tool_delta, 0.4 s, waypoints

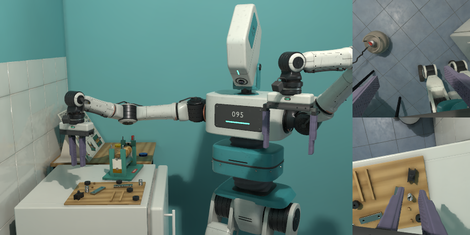R -396 455 1474, 0 100 0, -94 0 33, 28. L 341 309 1144, 0 100 0, -83 0 56, 128. Base. Camera 607, 0 18 98, 100 1 0

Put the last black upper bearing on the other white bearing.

R513498597501501496500 L500500500 B500500500
